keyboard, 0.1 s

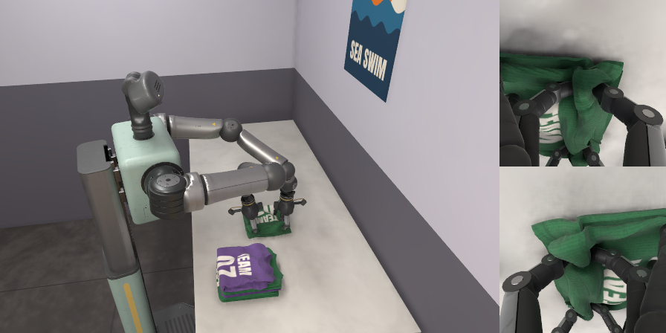R 6 1117 1227, 16 99 4, -15 -1 99, 16, tips 0 -20 144, 23 87 141, 0 13 144, -23 85 143. L 140 1117 1246, -5 100 -1, 15 0 -99, 14, tips 0 19 143, 23 -90 139, 0 -12 143, -23 -83 143. Base. Camera 1939, -1 54 84, 100 1 0

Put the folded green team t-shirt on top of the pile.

R> w1 x16 index 0 3 0 L> a1 w1 x14 index 0 4 2
